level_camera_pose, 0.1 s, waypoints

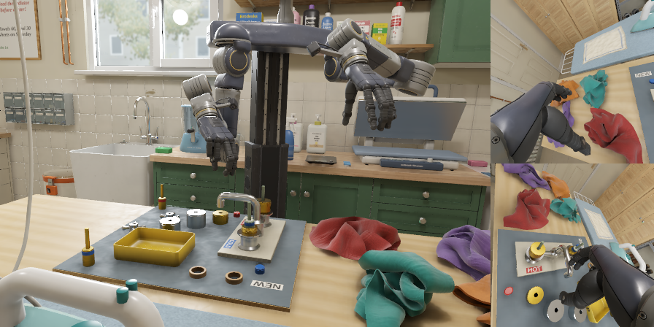R -58 177 878, -1 100 0, 57 0 -82, 54, tips 15 13 125, 24 83 126, 7 81 126, -10 40 66, -21 39 59. L 267 42 783, 0 100 0, -28 0 96, 96, tips 15 12 123, 21 -106 124, 4 -106 125, -13 -107 122, -28 -104 102. Base. Camera 352, 0 18 98, 100 -3 0
R485544469499600500557500418054t500500500i500500500m500500500r500500500l500500500 L567511446500600500472500596096t500500500i500500500m500500500r500500500l500500500 B500500500

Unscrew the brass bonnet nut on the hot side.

R504544469500600500551500414055t500498500i500501500m500501500r500500499l500500499 L567510446500600500472500596096
